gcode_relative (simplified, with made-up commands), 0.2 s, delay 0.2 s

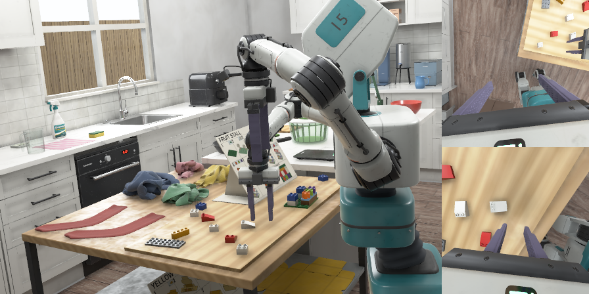R 393 -166 69, 0 -1 -100, -100 1 0, 48. L 325 182 371, 0 0 -100, 0 -100 0, 128. Base. Camera 120 1468 657, 23 -95 -20, -97 -22 -8

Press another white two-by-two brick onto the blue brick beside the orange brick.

T1 G91 G1 X0.0 Y-0.5 Z0.1
M100 (base) 0.0 0.0 1.5
